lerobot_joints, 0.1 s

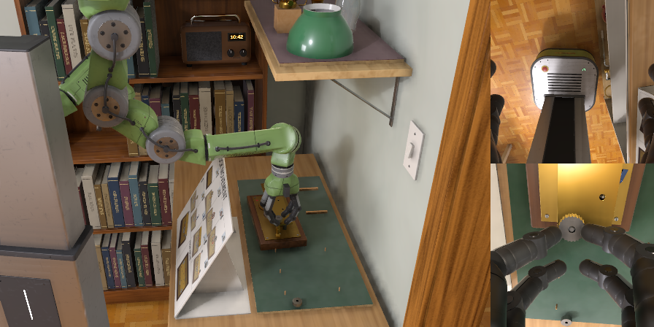R joints 72 -14 49 56 144 111 143, 206 -572 116, 1 1 -100, 33 -94 0, 15, tips 17 -16 146, 18 15 146, -18 14 145, -18 -14 146. L joints -33 10 27 81 107 163 -131, 458 -45 258, 0 0 -100, 0 -100 0, 126, tips 18 74 147, 18 -74 147, -18 -74 147, -18 74 147. Torso joints 847. Base. Camera -1007 -614 983, 86 10 -50, 11 -99 0
{"right_j1.pos": 72.0, "right_j2.pos": -13.6, "right_j3.pos": 49.2, "right_j4.pos": 55.6, "right_j5.pos": 144.3, "right_j6.pos": 111.4, "right_j7.pos": 142.5, "right_grip.pos": 12, "right_thumb_x.pos": 17.0, "right_thumb_y.pos": -16.1, "right_thumb_z.pos": 145.9, "right_index_x.pos": 18.4, "right_index_y.pos": 15.3, "right_index_z.pos": 146.0, "right_middle_x.pos": -18.4, "right_middle_y.pos": 13.8, "right_middle_z.pos": 145.5, "right_ring_x.pos": -18.4, "right_ring_y.pos": -13.6, "right_ring_z.pos": 145.7, "left_j1.pos": -32.6, "left_j2.pos": 10.1, "left_j3.pos": 26.9, "left_j4.pos": 80.8, "left_j5.pos": 106.7, "left_j6.pos": 162.9, "left_j7.pos": -130.6, "left_grip.pos": 100, "left_thumb_x.pos": 18.4, "left_thumb_y.pos": 74.0, "left_thumb_z.pos": 146.6, "left_index_x.pos": 18.4, "left_index_y.pos": -74.1, "left_index_z.pos": 146.5, "left_middle_x.pos": -18.4, "left_middle_y.pos": -74.1, "left_middle_z.pos": 146.5, "left_ring_x.pos": -18.4, "left_ring_y.pos": 74.1, "left_ring_z.pos": 146.5, "t1.pos": 847.1, "forward.pos": 0.0, "left.pos": 0.0, "turn_left.pos": 0.0}

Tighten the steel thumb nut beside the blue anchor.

{"right_j1.pos": 72.1, "right_j2.pos": -14.9, "right_j3.pos": 51.6, "right_j4.pos": 56.5, "right_j5.pos": 142.5, "right_j6.pos": 113.9, "right_j7.pos": 139.3, "right_grip.pos": 19, "right_thumb_x.pos": 18.5, "right_thumb_y.pos": -21.4, "right_thumb_z.pos": 146.3, "right_index_x.pos": 18.4, "right_index_y.pos": 21.9, "right_index_z.pos": 146.6, "right_middle_x.pos": -18.4, "right_middle_y.pos": 21.0, "right_middle_z.pos": 146.4, "right_ring_x.pos": -18.4, "right_ring_y.pos": -20.7, "right_ring_z.pos": 146.6, "left_j1.pos": -32.5, "left_j2.pos": 10.0, "left_j3.pos": 26.8, "left_j4.pos": 80.9, "left_j5.pos": 106.9, "left_j6.pos": 162.8, "left_j7.pos": -130.7, "left_grip.pos": 100, "left_thumb_x.pos": 18.4, "left_thumb_y.pos": 74.0, "left_thumb_z.pos": 146.6, "left_index_x.pos": 18.4, "left_index_y.pos": -74.1, "left_index_z.pos": 146.5, "left_middle_x.pos": -18.4, "left_middle_y.pos": -74.1, "left_middle_z.pos": 146.5, "left_ring_x.pos": -18.4, "left_ring_y.pos": 74.1, "left_ring_z.pos": 146.5, "t1.pos": 847.4, "forward.pos": 0.0, "left.pos": 0.1, "turn_left.pos": 0.0}
